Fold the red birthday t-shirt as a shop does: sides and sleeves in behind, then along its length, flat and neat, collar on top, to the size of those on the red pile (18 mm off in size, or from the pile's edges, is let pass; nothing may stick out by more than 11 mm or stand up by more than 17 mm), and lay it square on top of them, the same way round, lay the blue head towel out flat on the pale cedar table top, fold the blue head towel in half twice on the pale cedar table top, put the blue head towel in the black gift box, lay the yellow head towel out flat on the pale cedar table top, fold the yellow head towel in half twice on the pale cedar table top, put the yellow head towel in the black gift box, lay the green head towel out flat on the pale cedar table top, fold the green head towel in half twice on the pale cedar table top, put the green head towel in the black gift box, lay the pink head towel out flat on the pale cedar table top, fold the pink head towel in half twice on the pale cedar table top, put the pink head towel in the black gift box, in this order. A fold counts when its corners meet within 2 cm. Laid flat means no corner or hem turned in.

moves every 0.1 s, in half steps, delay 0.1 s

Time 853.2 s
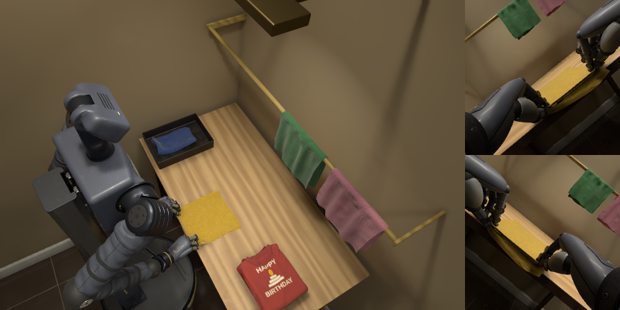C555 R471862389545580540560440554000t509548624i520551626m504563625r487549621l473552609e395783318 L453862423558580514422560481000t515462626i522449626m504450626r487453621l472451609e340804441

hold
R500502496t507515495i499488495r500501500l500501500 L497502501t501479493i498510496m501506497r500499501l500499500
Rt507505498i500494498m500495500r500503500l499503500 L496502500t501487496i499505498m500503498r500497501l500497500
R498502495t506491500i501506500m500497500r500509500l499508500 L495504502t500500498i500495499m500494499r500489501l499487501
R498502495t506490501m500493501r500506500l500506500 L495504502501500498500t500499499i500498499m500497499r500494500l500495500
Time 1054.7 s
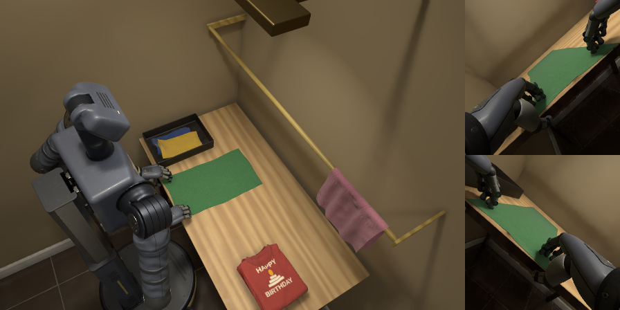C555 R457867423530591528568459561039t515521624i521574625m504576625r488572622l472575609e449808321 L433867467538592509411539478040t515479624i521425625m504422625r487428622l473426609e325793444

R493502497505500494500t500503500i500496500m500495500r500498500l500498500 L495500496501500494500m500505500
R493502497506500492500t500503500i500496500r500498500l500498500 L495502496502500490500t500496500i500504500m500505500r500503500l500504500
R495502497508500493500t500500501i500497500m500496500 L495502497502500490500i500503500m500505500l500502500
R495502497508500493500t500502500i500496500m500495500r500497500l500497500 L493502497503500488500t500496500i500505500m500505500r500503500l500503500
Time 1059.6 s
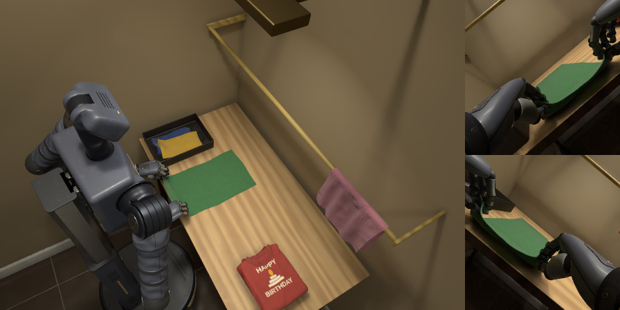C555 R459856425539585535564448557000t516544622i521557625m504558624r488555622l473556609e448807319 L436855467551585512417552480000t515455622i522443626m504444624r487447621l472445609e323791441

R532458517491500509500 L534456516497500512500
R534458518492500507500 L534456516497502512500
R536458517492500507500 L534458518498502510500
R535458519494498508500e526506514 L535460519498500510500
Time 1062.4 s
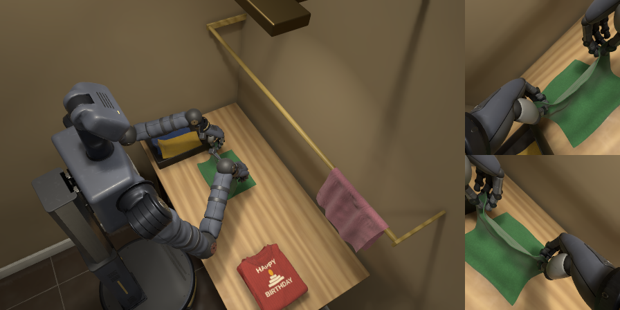C555 R519838457485599500574511566000t516545622i521558625m504558624r488555622l473556609e488807365 L497838500491599488404489476000t515455622i522443626m504444624r487447621l472446609e400802488

R537536520493502510500e529480529 L538538518494498513500
R535538519495502511500e535474525 L535538519495498511500
R531536514495502511500e528478524 L530534516496498509500
R525530512496502509500 L525530512496498509500
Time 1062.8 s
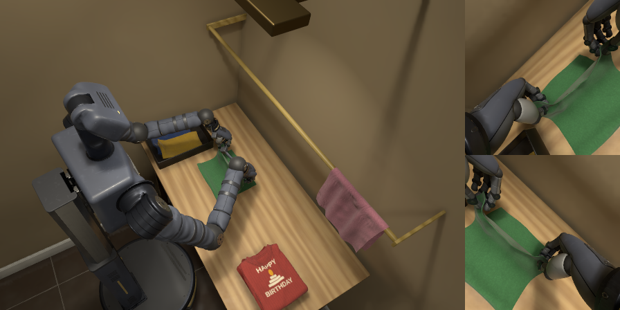C555 R527846461476597495574521564000t516545622i521558625m504558624r488555622l473556609e494802371 L504845503483597483405479476000t515455622i522443626m504444624r487447621l472446609e412798488

R518522508496502505500 L518522508497498507500
R513514506496502503500 L512514508
R505508504499500502500 L505508503
L500502500502500501500
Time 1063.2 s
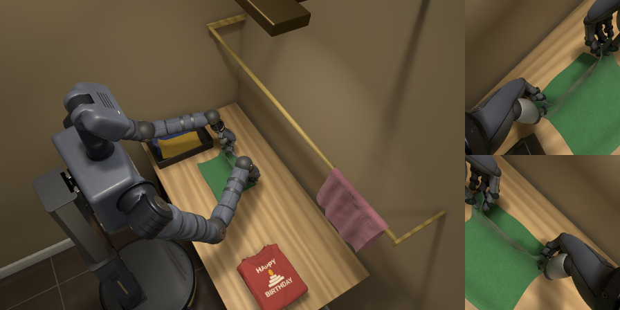C555 R529849462473596493574525563000t516545622i521558625m504558624r488555622l473556609e495800375 L507849505480596481406475475000t515455622i522443626m504444624r487447621l472446609e417796488

hold
L500498500500500500500
hold
hold
hold
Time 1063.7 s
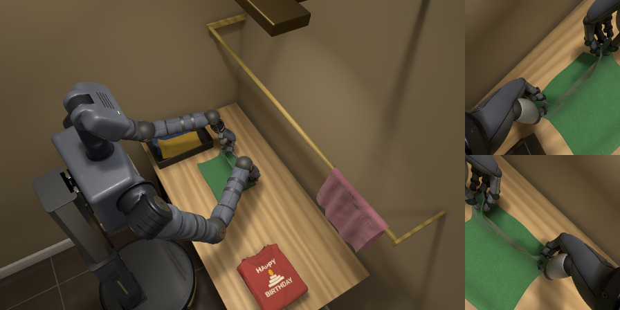C555 R529849462473596493574525563000t516545622i521558625m504558624r488555622l473556609e495800375 L507849505479596482406475475000t515455622i522443626m504444624r487447621l472446609e417796488

hold
R502500501499500502500 L502502501499500502500
R504500502496500503500 L503502504498500504500
R506500505496500505500 L505502504499500506500
R507502508496500505500 L505502504498500508500
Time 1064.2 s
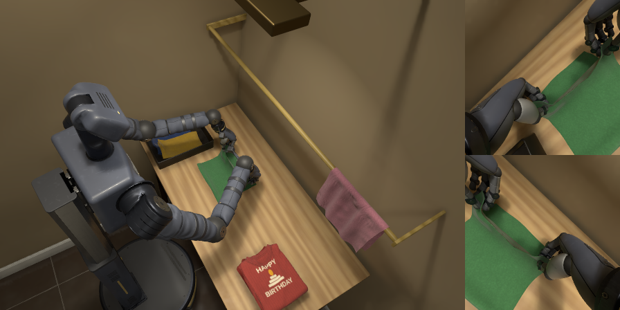C555 R530850462471595491573528562000t516545622i521558625m504558624r488555622l473556609e496799377 L507849505477595481407472475000t515455622i522443626m504444624r487447621l472446609e419794488

R511502510493500506500 L508502506498500508500
R512502508492500507500 L509502509498500510500
R513500510491500509500 L509504509499500513500
R513502510491500509500 L509504509499500513500
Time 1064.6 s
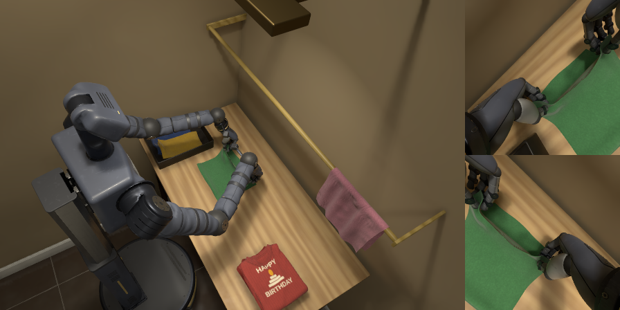C555 R532850464467593487572534561000t516545621i521558625m504558624r488555622l473556609e497797381 L509850507471593479409466476000t515455622i522443626m504444624r487447621l472446609e424791488

R511502510492500507500 L507502508498500510500
R508502506495500506500 L506500507498500508500
R506500505496500503500 L505500504499500506500
R503500504497500501500
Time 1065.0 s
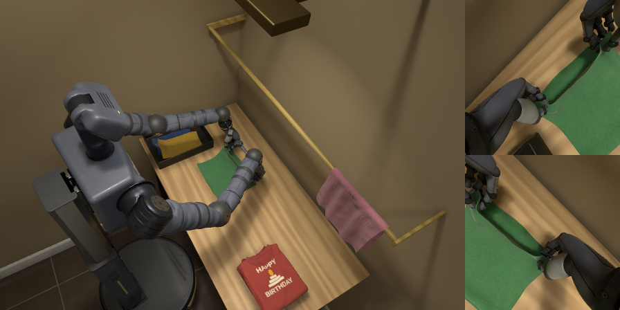C555 R534850466461590482569541559000t516545621i521558625m504558624r488555622l473556609e499792388 L510850508463590478412459476000t515455622i522443626m504444624r487447621l472446609e432784488

L500500500499500502500
L500500500
hold
hold
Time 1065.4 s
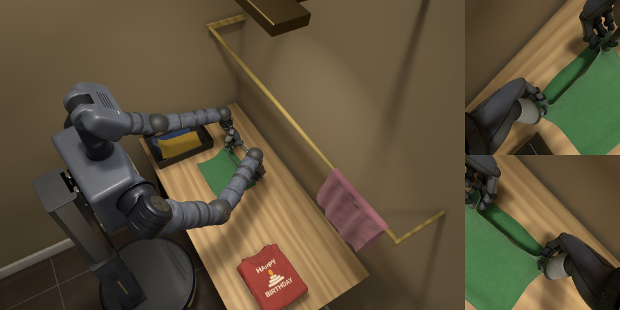C555 R534850466461590482569542559000t516545621i521558625m504558624r488555622l473556609e499791389 L510850508463590478412458476000t515455622i522443626m504444624r487447621l472446609e433783487

hold
R502502501 L502502501
R504504502 L501504503501500498500
R505506503502500501500 L504508502
R505510503 L503512504501498498500
R505514503503502499500 L505512503500498496500
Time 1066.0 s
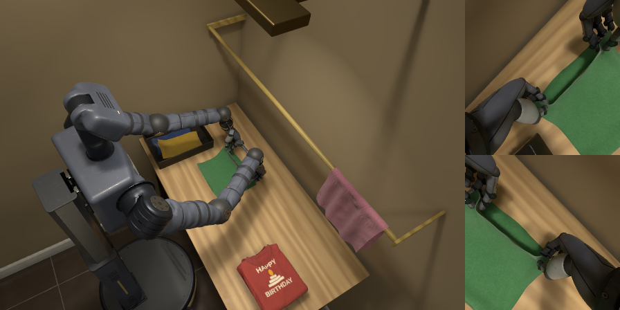C555 R535852466461590482569542559000t516545621i521558625m504558624r488555622l473556609e499791390 L511852509464590478412459476000t515455622i522443626m504444624r487447621l472446609e434783487

R505516503505502498500 L505516503500498496500
R504518502505502498500 L504518502500498496500
R504518502504502497500 L504516502502498496500
R503518504504502497500 L502518501503498495500
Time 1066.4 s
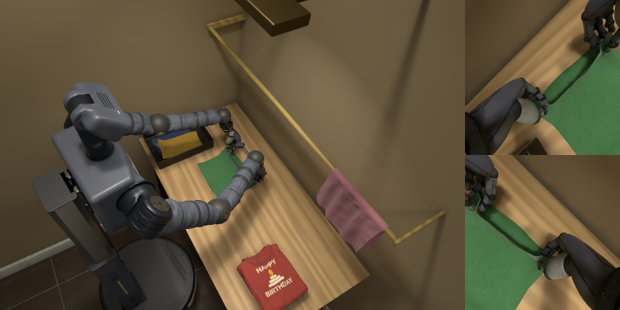C555 R536855467462591485570539559000t516545621i521558625m504558624r488555622l473556609e499791390 L512855509467592477411462475000t515455622i522443626m504444624r487447621l472446609e435783486

R501518503504504495500 L502518501503498495500
R500516500 L499516502502496496500
R500512500502502496500 L500514500502498496500
R500510500502502496500 L501512498
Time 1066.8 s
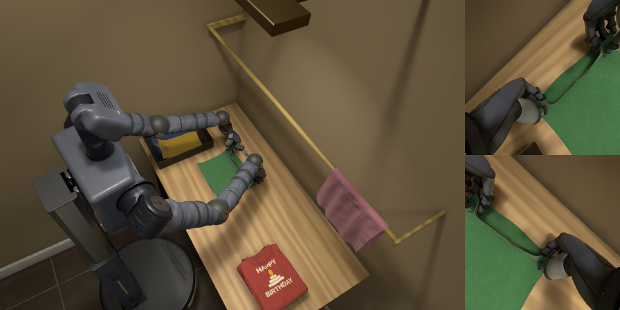C555 R536859468464592488573536559000t516545621i521558625m504558624r488555622l473556609e497792390 L512859510470593478411465472000t515455622i522443626m504444624r487447621l472446609e434784486

R500508500 L501508498499500497500
hold
hold
hold
